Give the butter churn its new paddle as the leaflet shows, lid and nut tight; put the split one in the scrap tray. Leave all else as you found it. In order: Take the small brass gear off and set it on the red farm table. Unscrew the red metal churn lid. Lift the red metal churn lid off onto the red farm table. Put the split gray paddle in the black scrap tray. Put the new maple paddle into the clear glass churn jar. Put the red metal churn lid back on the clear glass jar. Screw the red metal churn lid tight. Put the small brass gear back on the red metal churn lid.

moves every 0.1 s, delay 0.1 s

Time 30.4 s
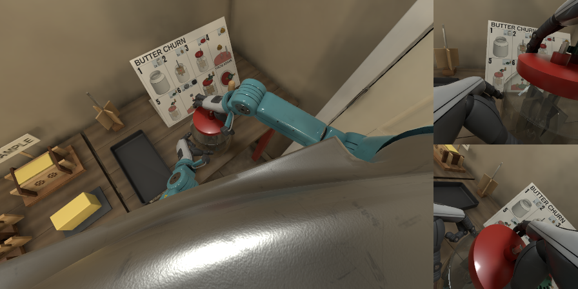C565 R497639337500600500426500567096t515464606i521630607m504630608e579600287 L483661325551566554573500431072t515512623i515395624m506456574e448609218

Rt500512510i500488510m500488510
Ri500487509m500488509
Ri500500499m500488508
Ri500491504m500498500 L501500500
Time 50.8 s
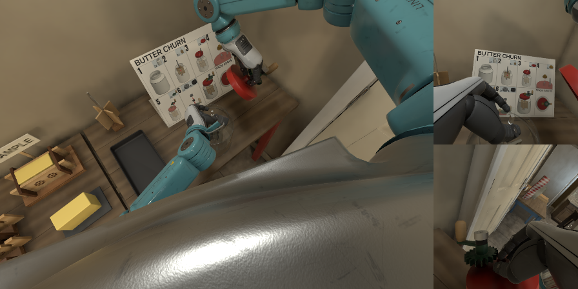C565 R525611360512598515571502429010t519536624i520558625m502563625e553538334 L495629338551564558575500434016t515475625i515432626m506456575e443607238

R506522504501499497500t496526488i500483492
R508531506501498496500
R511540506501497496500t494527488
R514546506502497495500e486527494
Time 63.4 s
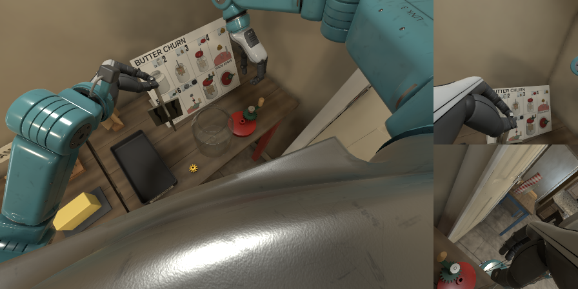C565 R527611361500600500564500423028t515525625i521568626m504569625e557545333 L459584326561564546561500421000t514462624i516447626m506455562e406597239

L460535468500494500500e478494433
L468538467500493500500t505480492e488492434
R500500500 L477540466500493500500
L485541467500493500500
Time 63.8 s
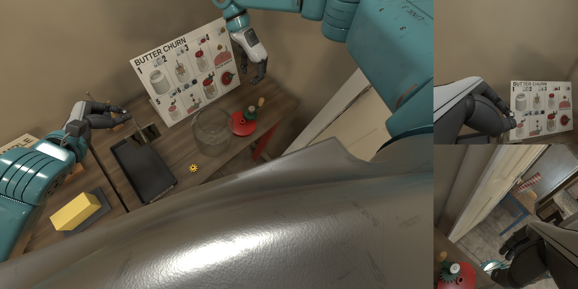C565 R527611361500600500564500423028t515525625i521568626m504569625e557545333 L442598313556564552568500427000t514462624i516447626m506455562e396594211

L491539469500493501500
L496535473499494501500
L501530477499495500500
L504524482500496500500e520501476
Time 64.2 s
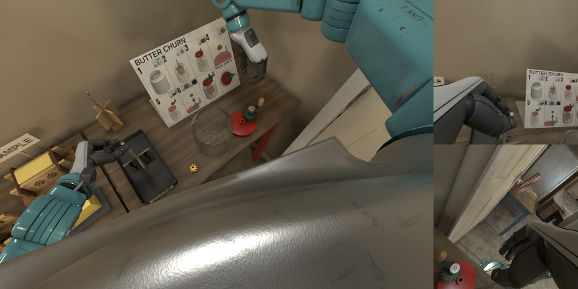C565 R526611361500600500564500423028t515525625i521568626m504569625e557545333 L437615300551565557575500433000t515462624i516447626m506455562e401592190

L506518486500496500500e518501483
L506512490500497500500
L504508494
L502504497500499500500
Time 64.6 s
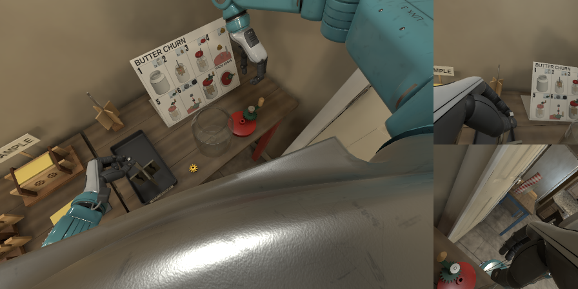C565 R526611361500600500564500423028t515525625i521568626m504569625e556545333 L439623294548564560578500438000t515462624i516447626m506455562e409592181

hold
hold
L500500500
hold
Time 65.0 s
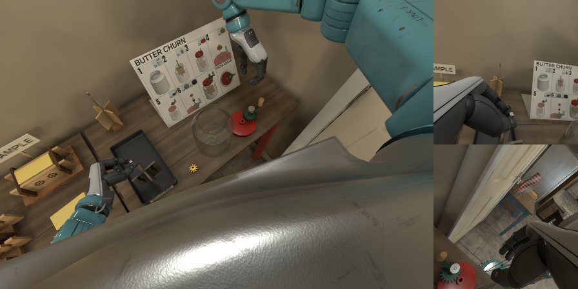C565 R526611361500600500564500423028t515525625i521568626m504569625e556545333 L439624293547564560579500438000t515462624i516447626m506455562e410593180

R499500499500502500500 L500502500
R496501497500505500500 L501508500
R492502494500509500500 L500512501
R487503491500515500500 L499511502499499499500
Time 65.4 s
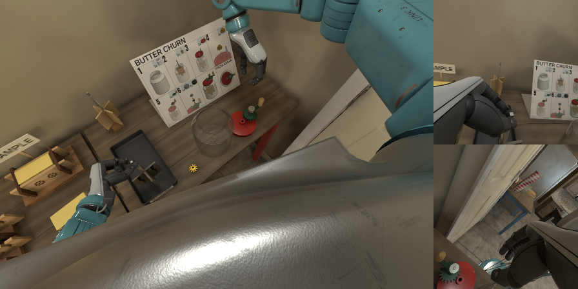C565 R526611361500600500561500421028t515525625i521568626m504569625e556545333 L439626293547565560579500438000t515462624i516447626m506455562e411593180

R482503488500521500500 L496509505498497497500
R479504486500525500500 L493506509497494495500
R475505484500529500500 L489505514495489492500
R472506481500533500500e506507499 L484504520494485489500
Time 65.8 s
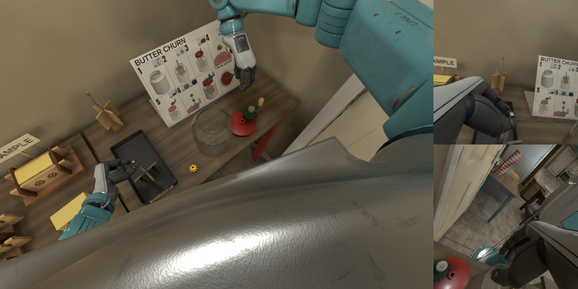C565 R518613356500600500536500407028t515525625i521568626m504569625e555548333 L438630295547564560581495442000t515462624i516447626m506455562e413595182

R470506479500537500500e512506499 L481506525494481487500
R468507477499540501500e518508497 L478510528495476485500e523520531
R465507476499542501500e521509496 L478515529496473486500e532520535
R463507475500544501500e522509496 L478520530497471489500e539519539
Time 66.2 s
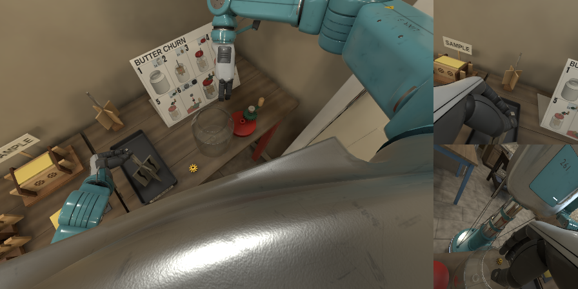C565 R505615347501600500483501401028t515525625i521568626m504569625e560551332 L430633306541561568591474468000t516462624i516447626m506455562e420603193

R466506477500545501500e525507495 L480524529498472491500e529514540
R473505483500546501500e527503495 L482526527499477492500e509507538
R481504490500546501500e528498495 L483527524499482491500e493502534
R490502496500546501500 L484527521499486490500e487499530
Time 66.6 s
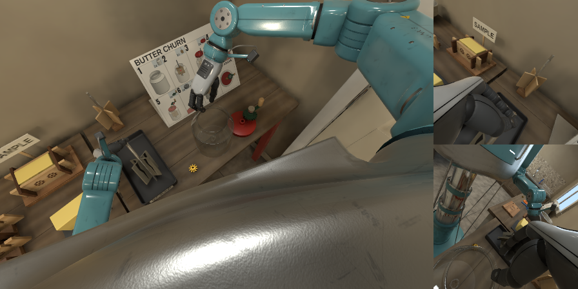C565 R491618338501600500426501433028t515525625i521568626m504569625e569554330 L420642319522558579591459504000t517462624i516447626m506455562e430609210

R496500501500544501500 L485526518499488490500e493498526
R498499503501541501500e520495495 L488527515498489490500
R499500502500538501500e515506493 L490529513498489490500
R501500503500537501500 L492531511497488491500t501483494i503517493
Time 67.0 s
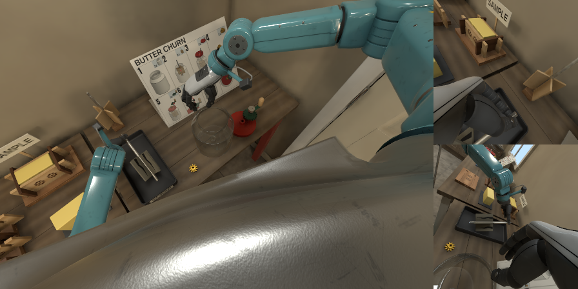C565 R488619338501600500400501491028t515525625i521568626m504569625e579551328 L414654327515556581581446522000t517462624i516447626m506455562e428608222

R503500506500536501500 L493532509496488492500t501482493i503519492
R504499508500534501500 L496531507495489494500i504520492
R505500508500530500500 L498526504496491495500
R504500507501525500500 L499519502496493497500i502521491
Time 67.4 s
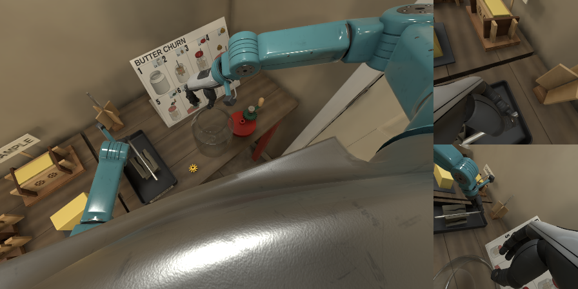C565 R489619340500600500410500543028t515525625i521568626m504569625e582556325 L411668332509559580569438538000t518462624i518446626m506455562e432607234

R503500505501521500500 L500513501497495498500
R502500503500515500500 L500508500498497499500
R501500502500509500500 L500505499499498499500t500485494i503517493
R501500500500504500500 Lt499491497i502511496
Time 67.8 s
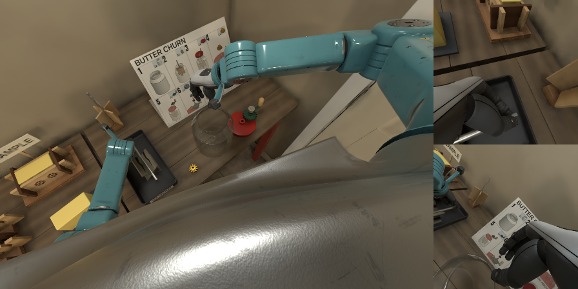C565 R490619342500600500427500569028t515525625i521568626m504569625e581560324 L410674332505562578563438546000t518462624i516446626m506455562e434606239

R500500500 Lt499492497i502510496
hold
hold
Lt498490497
Re501515494
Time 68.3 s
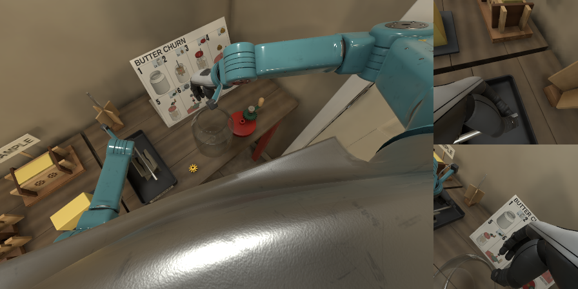C565 R491619343500600500430500571028t515525625i521568626m504569625e581561324 L410675332504563578562437547000t518463624i517447626m506455562e434606240

Re501528487
Re500532483
Re498531482
Re495532480
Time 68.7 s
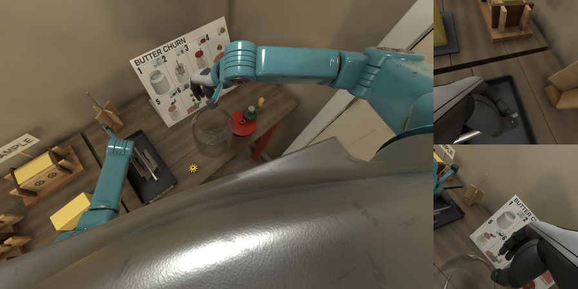C565 R491618342500600500430500571028t515525625i521568626m504569625e581570319 L410674332504563578562437547000t517463624i517447626m506455562e434606239

Re493532479
Re490531478
Re487531476
Re484530474
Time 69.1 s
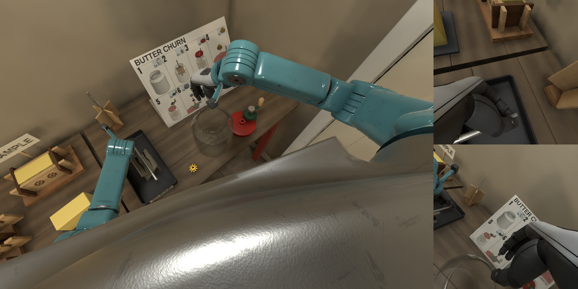C565 R491618342500600500430500571028t515525625i521568626m504569625e578583310 L410674332504563578562437547000t517463624i517447626m506455562e434606239

Re481529473
Re478527472
Re474525471
Re474521472
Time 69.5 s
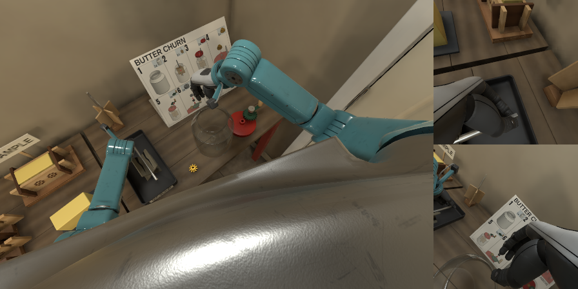C565 R491618343500600500430500571028t515525625i521568626m504569625e571596299 L410674332504563578563437547000t517463624i517447626m506455562e434606239

hold
R500500500
hold
hold
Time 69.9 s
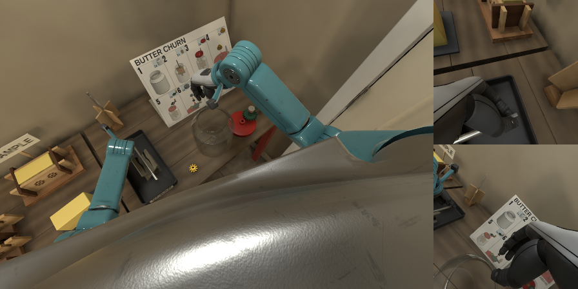C565 R491619342500600500430500571028t515525625i521568626m504569625e564601292 L410674332504563578563437547000t517463624i517447626m506455562e434606239

Lt497490497
R504500502t500496500i500504500m500504500 Lt499495498i501505498
R513500507500501500500t500490500i500510500m500509500 L500500499t500499500i500501500
R523499512500502500500i500510500m500509500e514498499 L500499499t500501500i500499500
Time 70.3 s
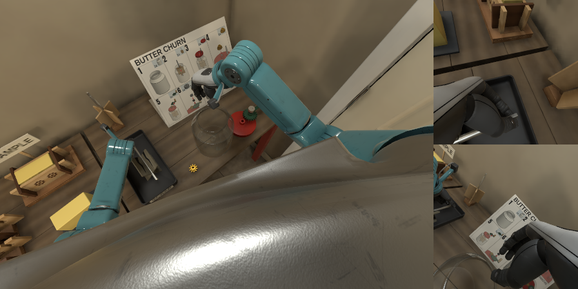C565 R492619343500600500430500571032t515523625i521570626m504570626e565601292 L410674332504563578562437547000t517464624i517446626m506455562e434606239

R534499517500502500500e521496499 L500499499t500502500i500499500
R541499521500502500500m500503500 L500498498t500502500i500498500
R545499523500503500500 L500497497t500502500i500497500
R547499524500503500500 L500494493t500507500i499490499m500500502
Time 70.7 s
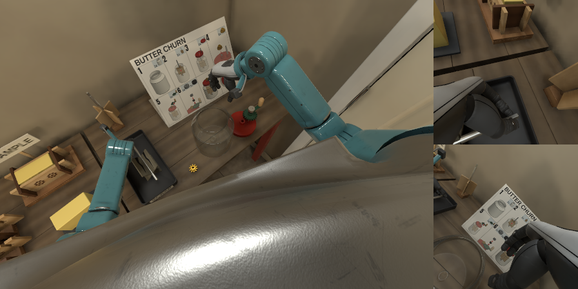C565 R507618351500600500432500573048t515516625i521579626m504578626e574599292 L410674331504563578563438547002t517466625i516444626m506455562e434606239

R547499524500503500500 L499489487t499510500i499487499m500501507
R545502523500503500500 L498481482500502502500t499507500i499490500m500501505e494506474
R543510521 L496471481501506505500t498504500i499495500m500501507e489505468
R536520518500502500500 L493464485502511508500m500500505
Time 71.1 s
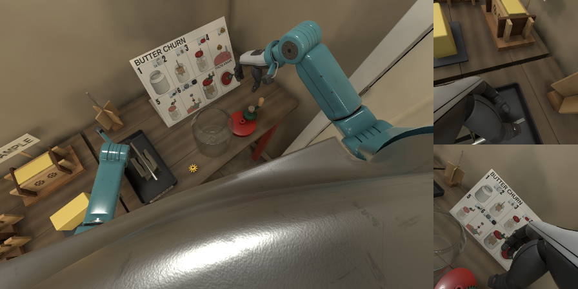C565 R527619361500600500435500576049t515515625i521579626m504579626e586594291 L410667325505563578565439545015t516474625i516432625m506456568e433608231

R524532513 L490462496503515511500m500500505
R513539507 L489463505503518514500m500500502
R505542503500501499500 L488464509503519515500m500500502
R501542501 L488465510503519514500e470492493
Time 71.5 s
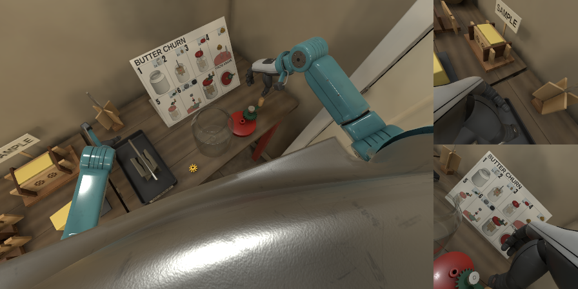C565 R537633365499600500436500577049t515515625i521579626m504579626e590594288 L406651324512561578583451526016t515475625i515432625m507456573e426608221

R500541499 L488465511503519514500e467490495
R500537499 L486466512503519514500e468488498
R500529500 L484467514503518514500e468486500
R500518500 L480468519503518514500
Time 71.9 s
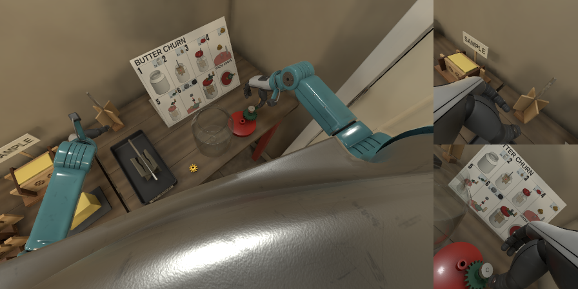C565 R537650365500600499437500577049t515515625i521579626m504579626e587597285 L400636329520561576595469499016t515475625i515432625m507456574e413604219

R500508500 L476470524503519514500
L472474527503518514500
L470477529503516512500
L473482527502513510500
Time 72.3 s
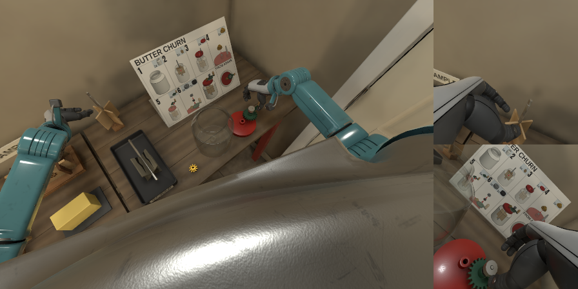C565 R537653365500600500437500578049t515515625i521579626m504579626e585598284 L390624340527563573596490472016t515475625i515432625m507456574e399596224

L479487521502509507500
L487493513501506504500
L494497505
L499499501
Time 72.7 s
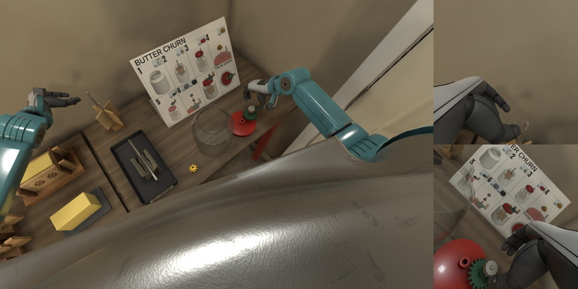C565 R537653365500600500437500578049t515515625i521579626m504579626e585598284 L383620347531564570592500460016t515475625i515432625m507456574e392589230

hold
hold
L503508507500498501500e506503507
L505515514500496501500
L507518518
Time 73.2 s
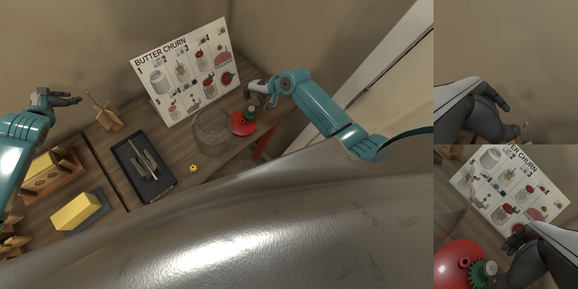C565 R537653365500600500437500578049t515515625i521579626m504579626e585598285 L383622349529565571592500462016t515475625i515432625m507456574e393589232

L508518519501498500500
L507517517
L505513514500499500500
L503507507
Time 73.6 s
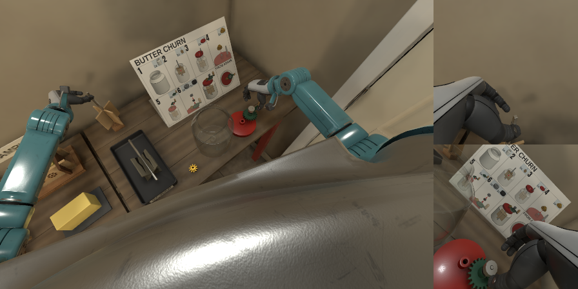C565 R537653365500600500437500578049t515515625i521579626m504579626e585598284 L386629357527564572593500464016t515475625i515432625m507456574e400592240

L501502502
hold
hold
Lt500494500i500504500
hold
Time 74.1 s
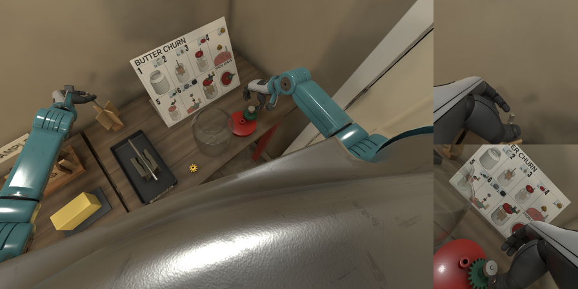C565 R537653365500600500437500578049t515515625i521579626m504579626e585598284 L387630358527564572594500465016t515475625i515432625m507456574e402593242

Lt500494500i500505500
Lt500495500i500505500
Lt500495500i500505500
Lt500495500i501505500
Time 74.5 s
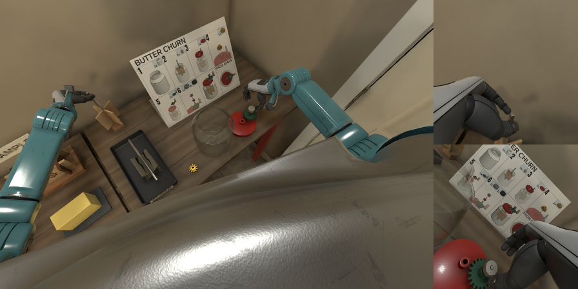C565 R537653365500600500437500578049t515515625i521579626m504579626e585598284 L387630358527564572594500465006t515468625i515437625m507456574e402593242

Lt500494500i501505500
Lt500494500i501505500
Lt500494500i500505500
Lt500498499i500501499
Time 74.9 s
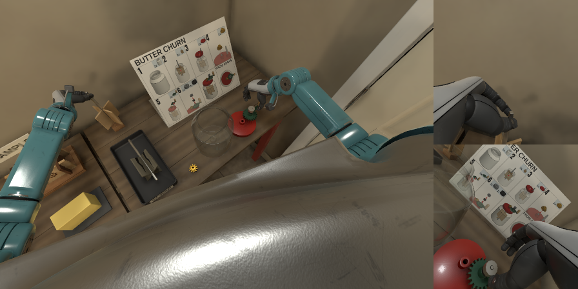C565 R537653365500600500437500578049t515515625i521579626m504579626e585598284 L387630358527564572594500465000t515462625i516442626m507456574e402593242

Lt500493497i501507497m500500499
Lt501486494i502513494m500500497
Lt501482493i503517493
Lm500500497
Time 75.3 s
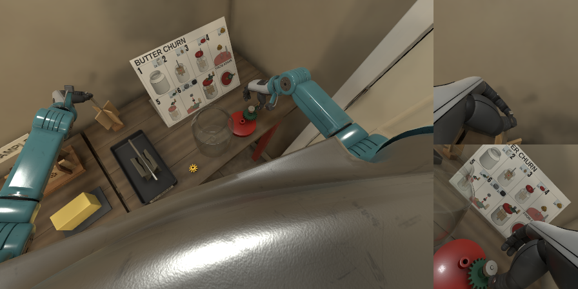C565 R537653365500600500437500578049t515515625i521579626m504579626e585598284 L387630358527564572594500465000t516460624i516444625m507456572e402593242

L500495500t501490497i502510497m500500497
L500488500t500493498i501508498m500500497
L500477501t501492497i501509497m500500497
L500467500t502490496i502511496m500500497
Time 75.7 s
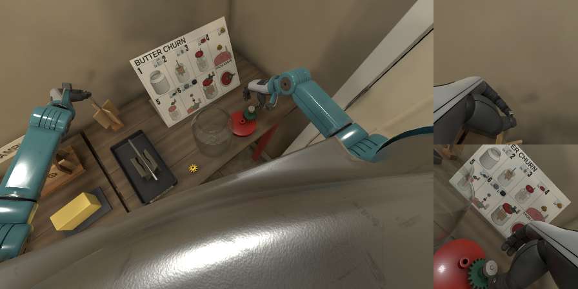C565 R537653365500600500437500578049t515515625i521579626m504579626e585598284 L387627358527564572594500465000t515461624i516443625m507456569e401592242

L501460499t502487495i502513495m500500497e486490498
L503458498t502485494i502514494m500500497e485489499
L507461497500502500500t503484494i503516494m500500497e488491499
L513468495500503500500t503482493i503518493e491494497
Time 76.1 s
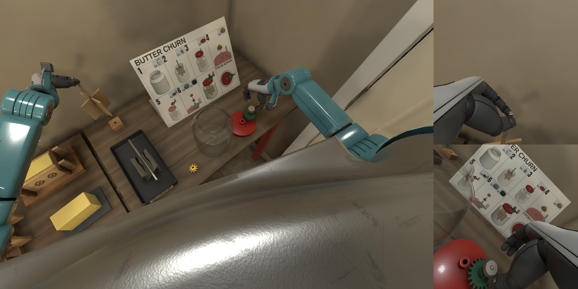C565 R537653365500600500437500578049t515515625i521579626m504579626e585598284 L388610358527564572594500465000t514460624i516444625m507456565e396589241

L519476492500504500500m500499498e494497495
L525483489500505500500e496499493
L532486486500507500500i503517492e497501491
L539484483500508500500e498502491
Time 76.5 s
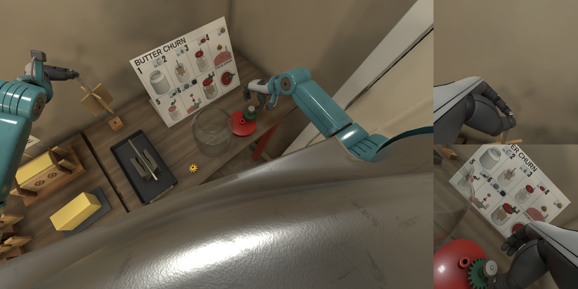C565 R537653365500600500437500578049t515515625i521579626m504579626e585598284 L397601353531564570591501459000t514460624i516444625m507455563e393587239

L545481481500509500500e499502492
L549479479500510500500e500502494
L552478478500511499500e501502498
L554478477500512499500e503502502
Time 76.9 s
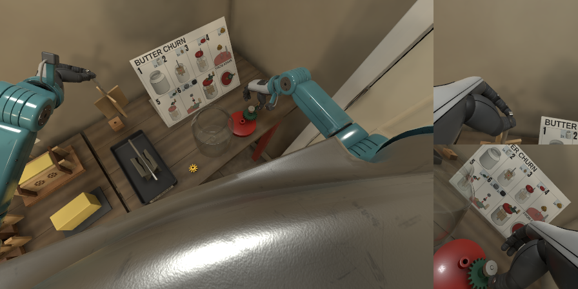C565 R537653365500600500437500578049t515515625i521579626m504579626e585598284 L417593345540564565585501447000t514460624i516445625m507455563e393588236

L555478478500512500500e506502507
L556478479500511500500e509503513
R500500500 L556479483500511500500e513503518
L555482487500511500500e517503522
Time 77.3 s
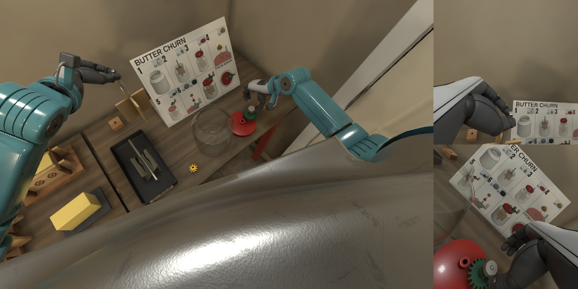C565 R537653365500600500437500578049t515515625i521579626m504579626e585598284 L441583335550564558575501434000t514460624i516445625m507455563e396590239

L553485491500510500500t504482493e521503525
L552488496499510499500e524503527
L550491501500509499500e526501528
L548494506500508500500e527500527
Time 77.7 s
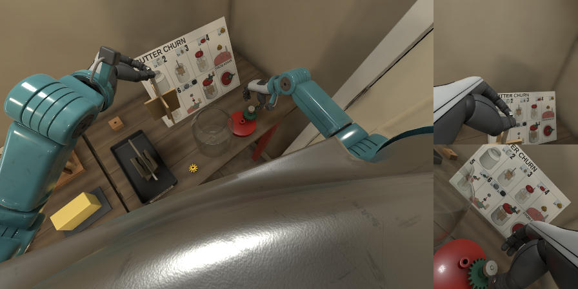C565 R537653365500600500437500578049t515515625i521579626m504579626e585598284 L464578331559564549564500423000t514460624i516445625m507455563e405591249

L545497509500507500500e528499525
L542498511500506500500e526497521
L537500512500506500500e523497517
L531500511500505500500e519497514
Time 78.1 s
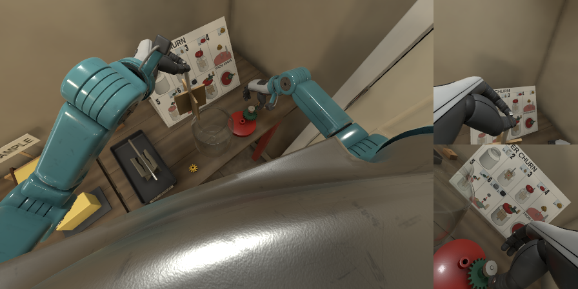C565 R537653365500600500437500578049t515515625i521579626m504579626e585598284 L483577335563564543557500418000t515460624i516445625m507455563e417591260

L524501508500504500500e515498511
L519500507e512498508
L513499505501502499500
L508499503
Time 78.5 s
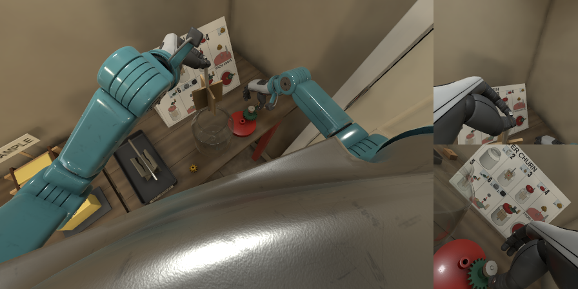C565 R537653365500600500437500578049t515515625i521579626m504579626e585598284 L493577338565565540552500415000t515460624i516445625m507455563e424589265

L504500501
L502500500500500500500
hold
hold
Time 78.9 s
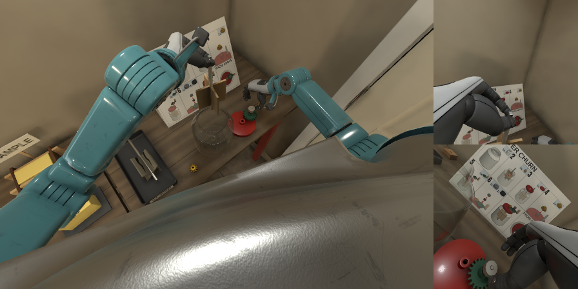C565 R537653365500600500437500578049t515515625i521579626m504579626e585598284 L495577339566564540551500414000t515460624i516445625m507455563e426589265

L499499500
L499503498t505482493
L499512494
L499523493500504500500
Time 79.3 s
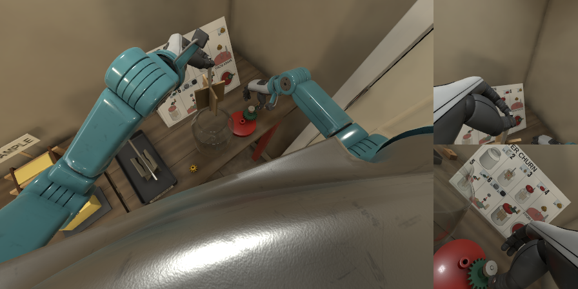C565 R537653365500600500437500578049t515515625i521579626m504579626e585598284 L495578338566564540552500414000t515460624i516445625m507455563e426589265

L499532495500509500500
L498540499500513500500e477505482
L497544501500516500500e475501484
L497544502500516500500e477498488
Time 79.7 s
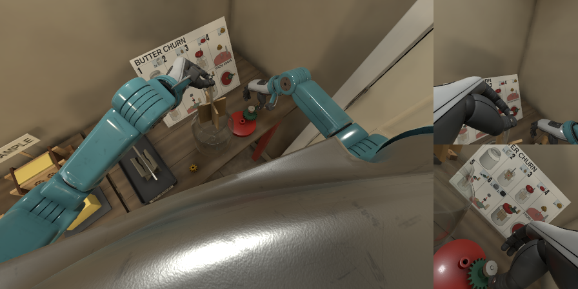C565 R537653365500600500437500578049t515515625i521579626m504579626e585598284 L495593337571564530538501408000t517460624i516444625m507455563e419593258

L498553500498516501500t499483493
L500552500498516500500
L499537502499514500500
L498529502500511500500
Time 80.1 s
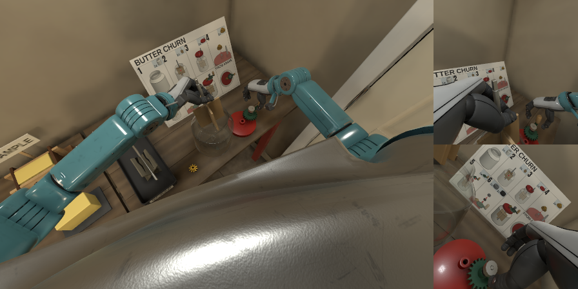C565 R537653365500600500437500578049t515515625i521579626m504579626e585598284 L494611337576564512516500401000t521454622i516446624m507455563e411591254

L499516501
L500500500500500500500i503515494
hold
Lt497489495
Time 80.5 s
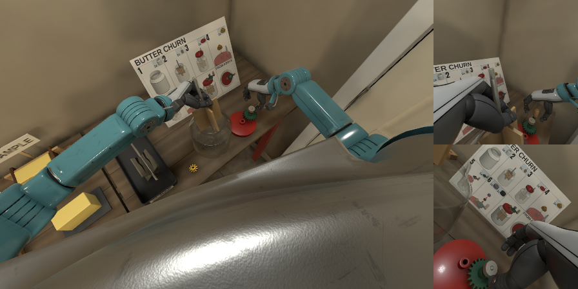C565 R537653365500600500437500578049t515515625i521579626m504579626e585598284 L494615337577563508509501400000t521454622i517446624m507455563e409589256

L501499500i502515493
Lt497490494i501515493
Li501514493
L500498499500499500500t496494496i500511495m500500501
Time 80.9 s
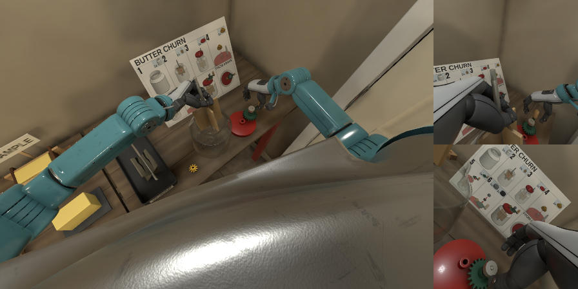C565 R537653365500600500437500578049t515515625i521579626m504579626e585598284 L494615337577564508510501400000t521455622i519446624m507455563e409589256

L500496498500498500500t495506500i499499500m500502504
L499493499500495500500t494516502i497489502m499501509
L499490500500492500500t495518502i498485503m500501507
L499488501500489501500t497513502i497487502m500500505
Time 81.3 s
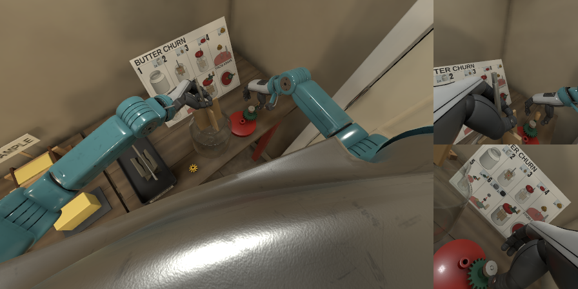C565 R537653365500600500437500578049t515515625i521579626m504579626e585598284 L494613337576563512515501401000t517464622i517441625m506457569e410591255

L497486503500486501500t499506501i497493500m500500504
L496484504500484500500t500501500
L494484504499484500500t500499500i499500499
L494484504499485500500i500502500e515505500
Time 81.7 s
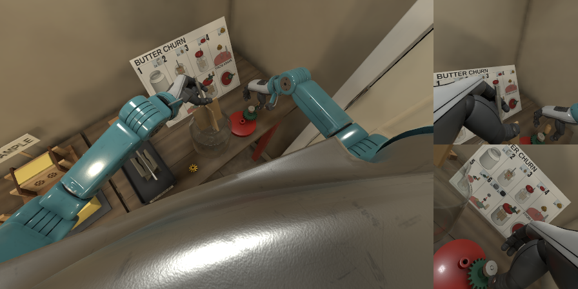C565 R537653365500600500437500578049t515515625i521579626m504579626e585598284 L492607339572564527535500406014t515473624i514431626m506456574e416596252

L494484503500486500500e513503502
L493485502500489500500
L493487502500492501500t500499501
L494490501500495501500
